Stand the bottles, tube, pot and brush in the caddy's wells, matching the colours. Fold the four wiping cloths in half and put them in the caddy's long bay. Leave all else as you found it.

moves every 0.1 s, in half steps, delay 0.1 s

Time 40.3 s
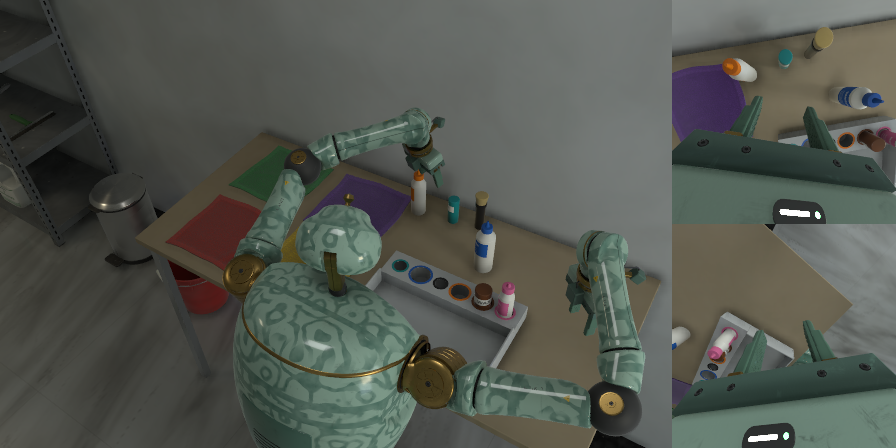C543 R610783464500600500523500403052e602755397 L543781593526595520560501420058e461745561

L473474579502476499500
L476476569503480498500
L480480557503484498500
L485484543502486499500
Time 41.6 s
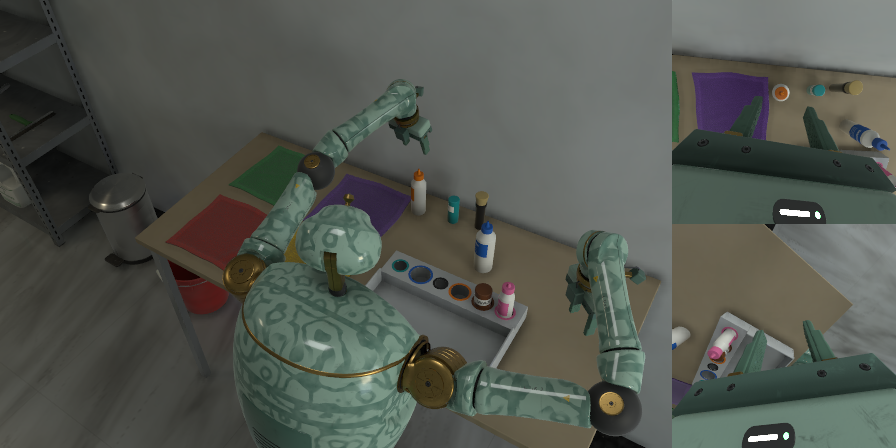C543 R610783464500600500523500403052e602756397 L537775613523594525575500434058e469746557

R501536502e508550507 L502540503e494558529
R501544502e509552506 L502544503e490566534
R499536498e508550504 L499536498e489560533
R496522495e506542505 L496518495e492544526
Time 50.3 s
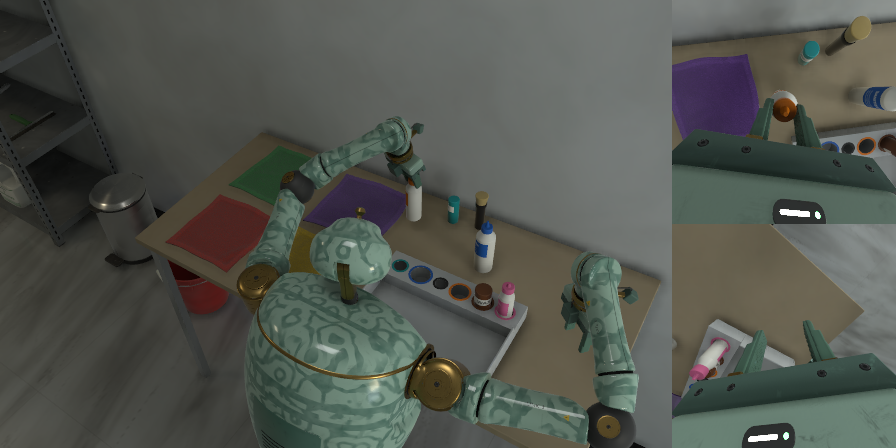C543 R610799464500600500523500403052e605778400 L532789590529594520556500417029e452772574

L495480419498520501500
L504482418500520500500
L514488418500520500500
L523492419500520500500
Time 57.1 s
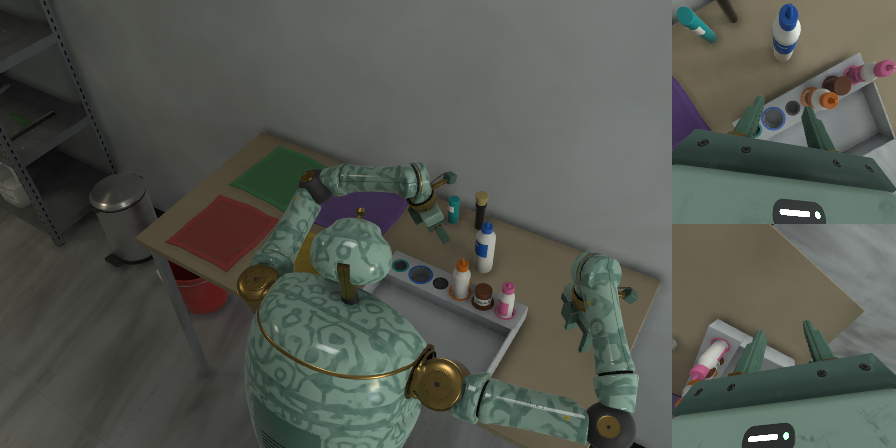C543 R610799464500600500523500403052e605778400 L544791548537592513531501405053e463770571

L492520590502472496500
L502524588502476496503
L515530585502480496500
L526532583503484498500
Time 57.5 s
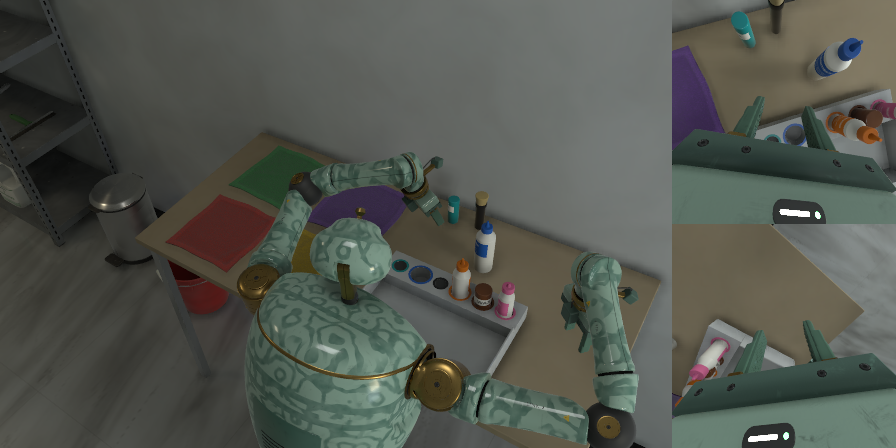C543 R610799464500600500523500403052e605778400 L544796567537591521549500413056e459776573

L534534577505486496500
L539536573505488496500
L539534570503490498500
L537532564503490498500
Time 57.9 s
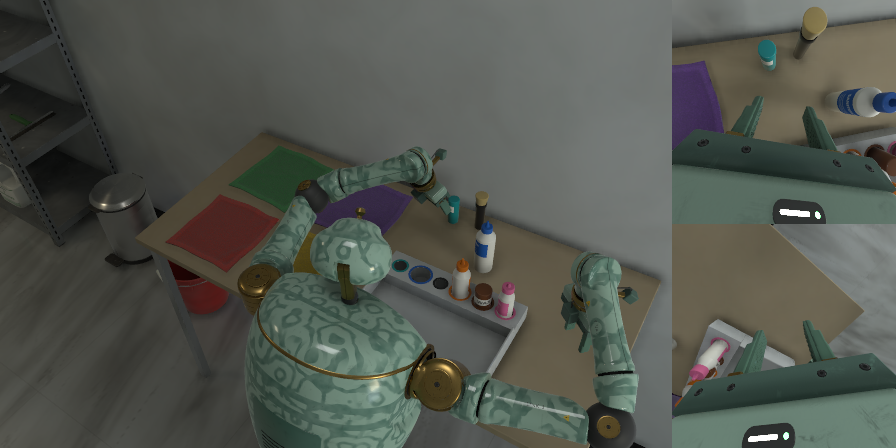C543 R610799464500600500523500403052e605778400 L551803583536590526557500418056e464781572

L532526554502490496500
L527520544502492496500
L522516533503494498500
L515510524503496498500
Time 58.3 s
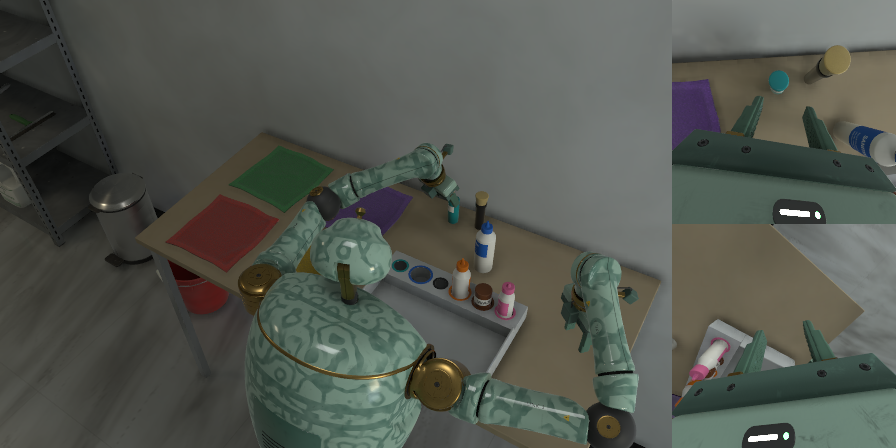C543 R610799464500600500523500403052e605778400 L558809597535589529564500423056e472785568

L508504511
hold
hold
hold
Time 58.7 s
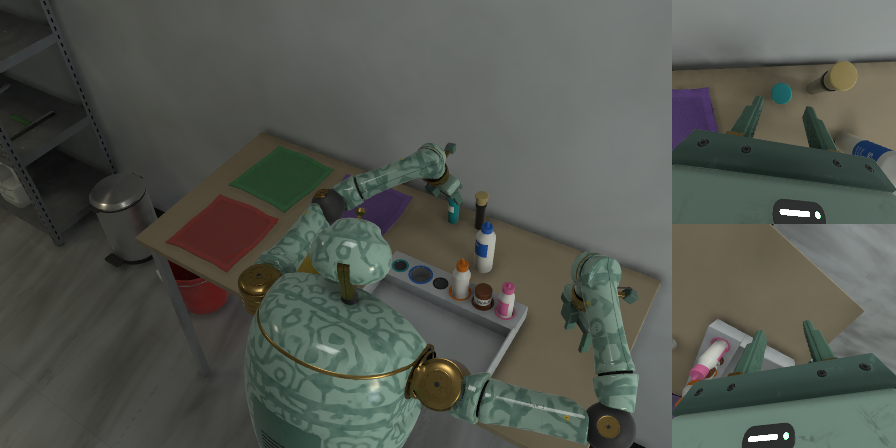C543 R610799464500600500523500403052e605778400 L560811599536588530565500424056e473785568

hold
L502508503
L506520508500500500497
L511530512
L512536513
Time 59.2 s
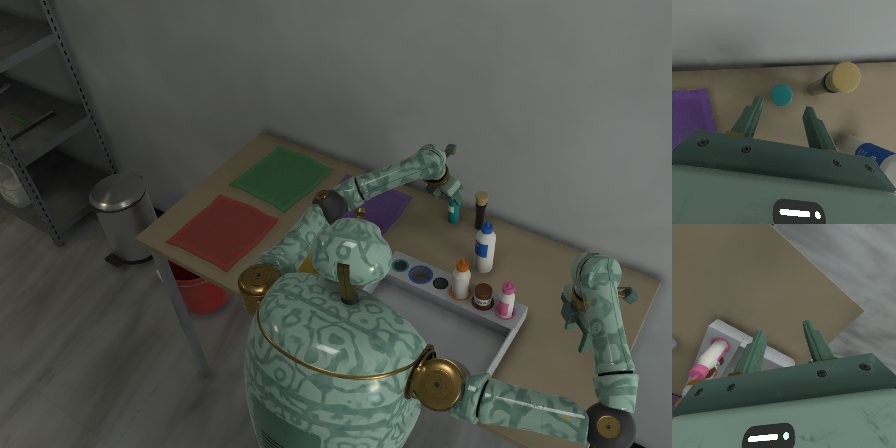C543 R610799464500600500523500403052e605778400 L561814601536588530565500424053e474787567

L512538516
L511536515
L510528510
L506516508
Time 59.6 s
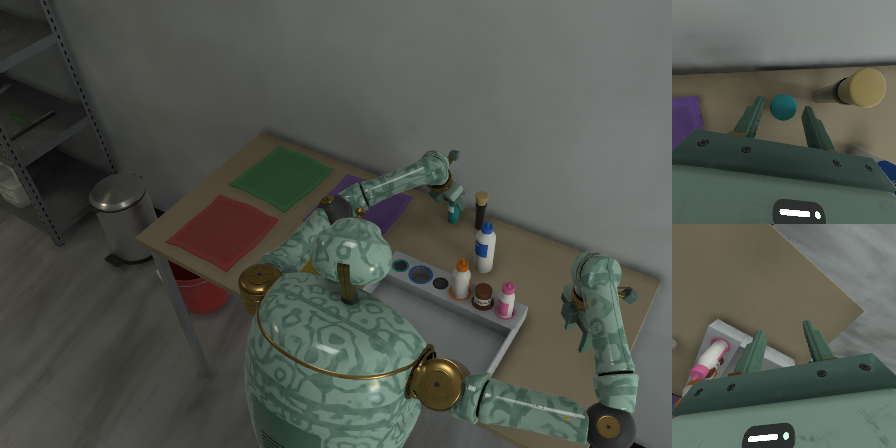C543 R610799464500600500523500403052e605778400 L564822604536588530565500424053e477790565

L502508503
hold
hold
hold
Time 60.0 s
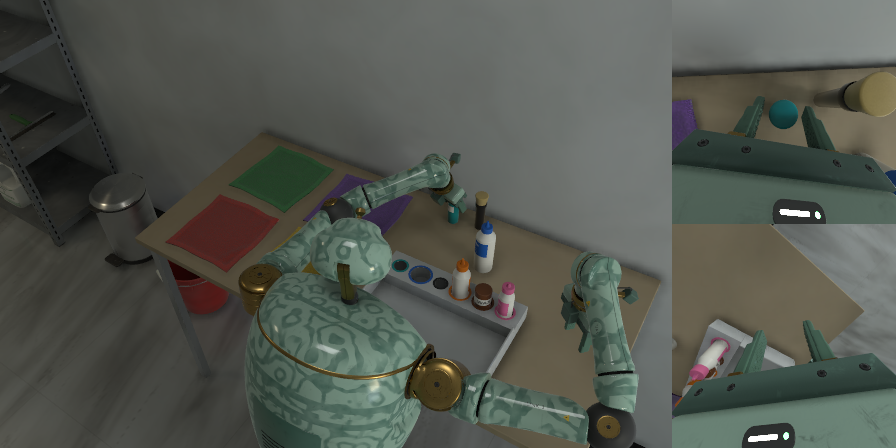C543 R610799464500600500523500403052e605778400 L565824605536588530565500424053e478791565

L497498500500500500497
hold
L499498498500500500497
hold
L500498500500500500497
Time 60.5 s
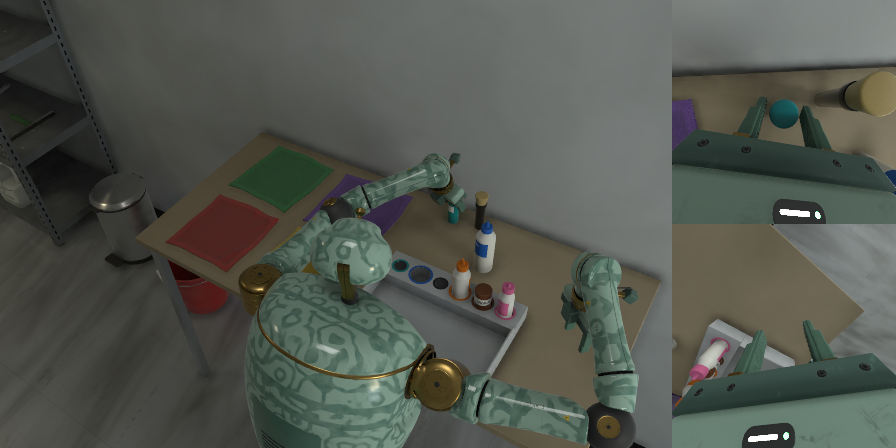C543 R610799464500600500523500403052e605778400 L565824605536588530565500424047e478791565

hold
L499498498500500500497
hold
L499498498502500499497
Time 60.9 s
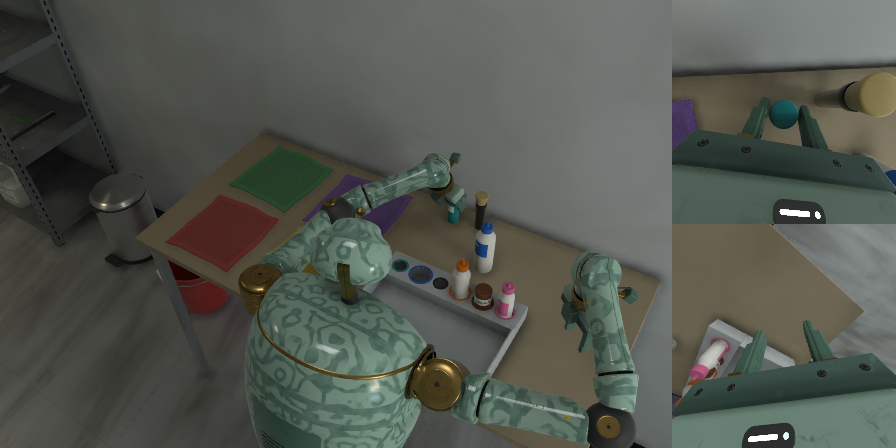C543 R610799464500600500523500403052e605778400 L565824605536588530565500424041e478791565

hold
L500500500500500500497
hold
L499498498500500500497
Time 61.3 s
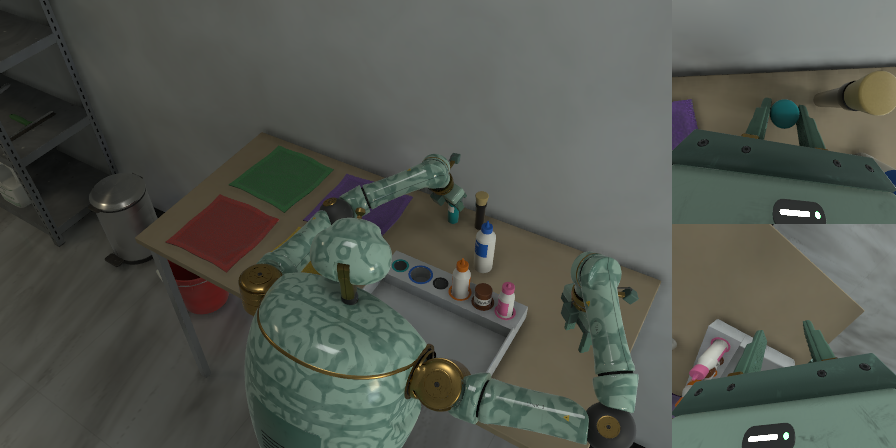C543 R610799464500600500523500403052e605778400 L565824605536588531565500424035e478791565

hold
L499498498500500500497
hold
L500498500500500500497
hold
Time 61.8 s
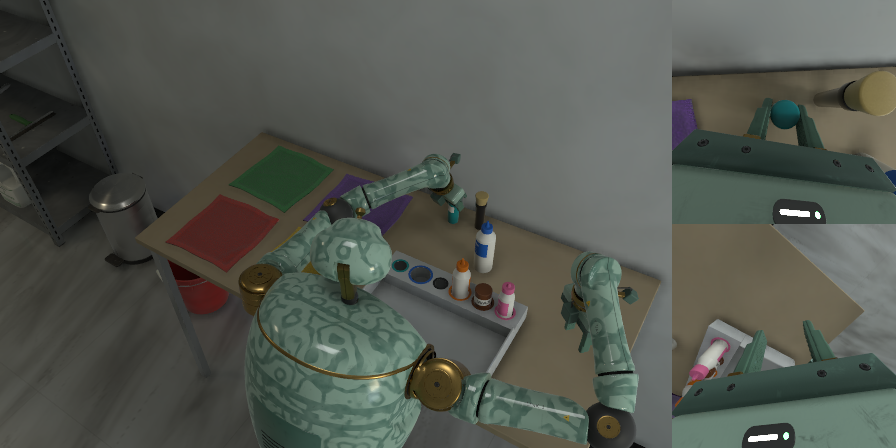C543 R610799464500600500523500403052e605778400 L565824605536588531565500424033e478791565

hold
hold
L498484497
L496470495
L490458490500502500500
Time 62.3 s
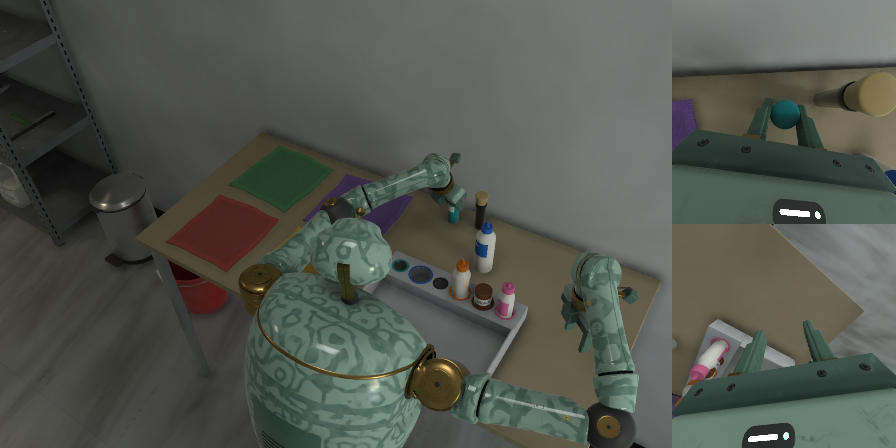C543 R610799464500600500523500403052e605778400 L565822605536588531565500424033e478790565

L483452480
L470454465500504500500
L460458452500506500500
L453462445500506500500
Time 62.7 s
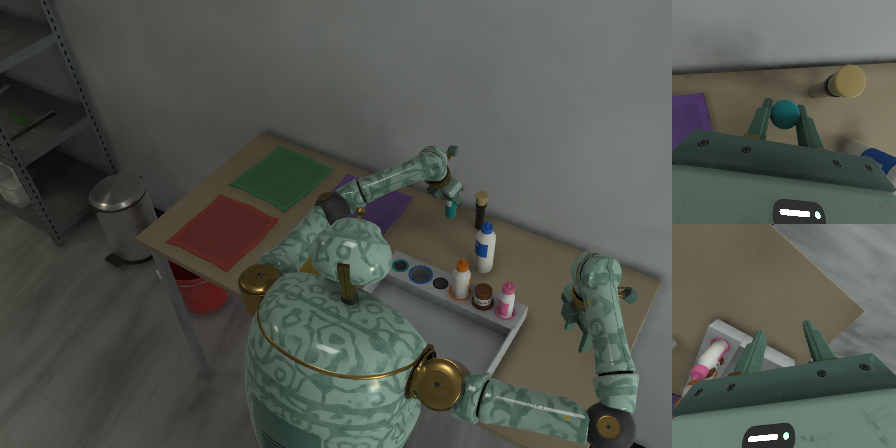C543 R610799464500600500523500403052e605778400 L560812599537588530563500422033e470787569

L453464443498506501500
L452470441498506501500
L451478437498508501500
L448486436498508501500
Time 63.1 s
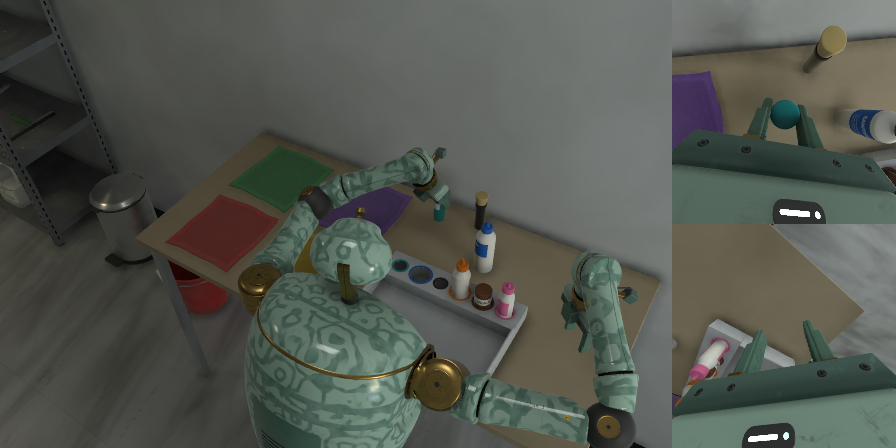C543 R610799464499600500523500403052e605778400 L549805586538588529559501419033e460785574

L448492436498508501500
L450498435498508501500
L450500435498508501500
L449500433498508501500
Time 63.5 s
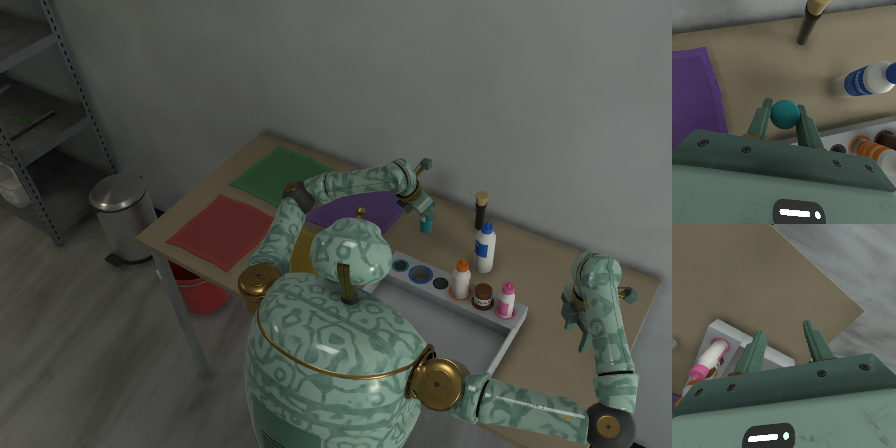C543 R610799464500600500523500403052e605778400 L538804572540588526554501416033e450783576

L449500433497508500500
L450502435497508500500
L454506440498508501500e475496503
L462514448
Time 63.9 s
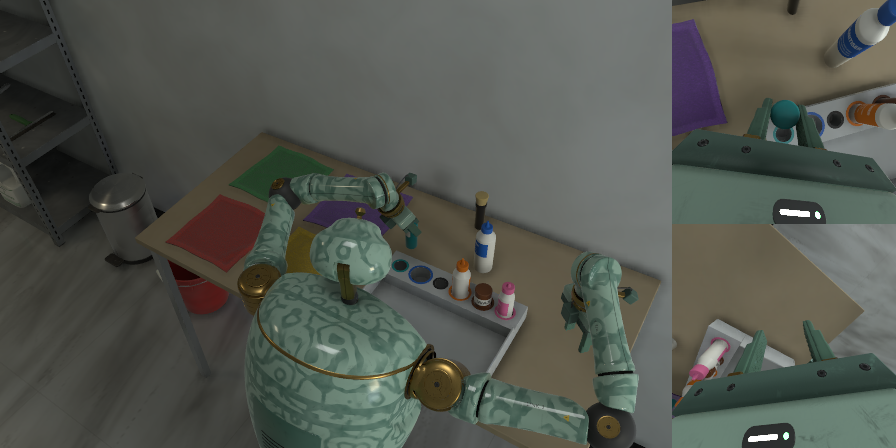C543 R610799464500600500523500403052e605778400 L527805559542588524549500413033e443780577

L470522460
L478520469
L485514479498502501500
L493508490
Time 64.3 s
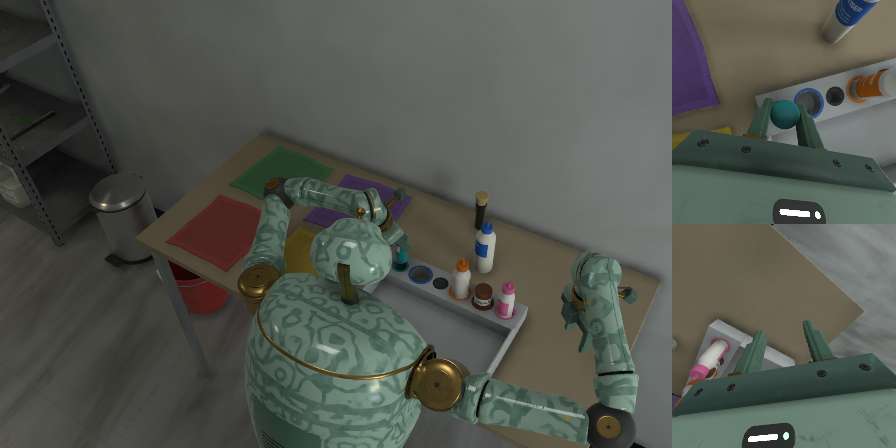C543 R610799464500600500523500403052e605778400 L521809551542588523548501412033e441781578

hold
hold
L499498498
hold
hold
